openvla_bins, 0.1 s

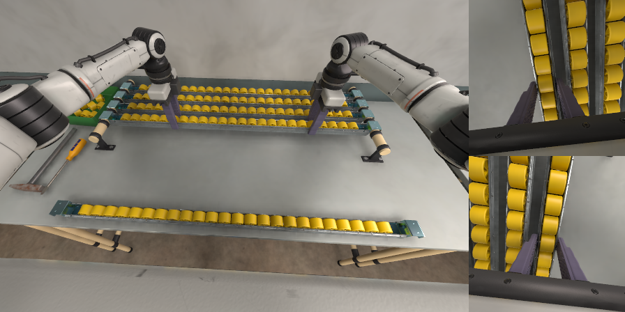R 270 -105 647, -1 58 81, -5 81 -58, 40. L -209 -127 662, 0 58 81, 6 -81 58, 40. Base. Head 3 54. Camera 523, 0 -58 -81

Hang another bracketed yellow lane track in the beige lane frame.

128 128 128 128 128 128 109 128 128 128 128 128 128 109 128 128 128 128 128
